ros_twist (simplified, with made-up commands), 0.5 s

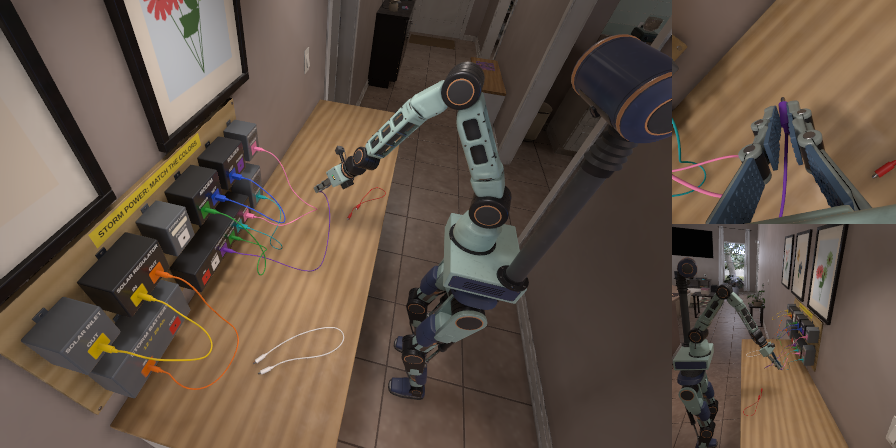R 587 -134 172, 59 -24 -77, -51 -85 -13, 10. Base. Camera 336 829 992, 13 -69 -71, -97 -25 7

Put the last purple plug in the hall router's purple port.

twist: {linear: {x: -0.018, y: 0.116, z: 0.198}, angular: {x: 0.42, y: -0.03, z: 0.45}}
gripper: {position: 0.000}
cmd_vel: {linear: {x: 0.000, y: 0.000}, angular: {z: 0.000}}
